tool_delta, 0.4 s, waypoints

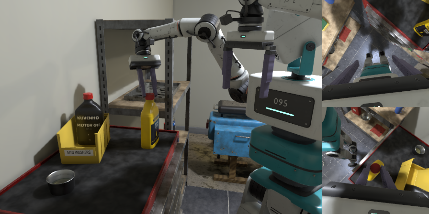R -47 244 1011, 16 88 -45, -94 0 -33, 39. L 247 160 728, 0 100 0, -53 0 85, 128. Camera 473, 0 29 96, 100 0 0

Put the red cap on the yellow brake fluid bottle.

R499500503500500500517 L500500500
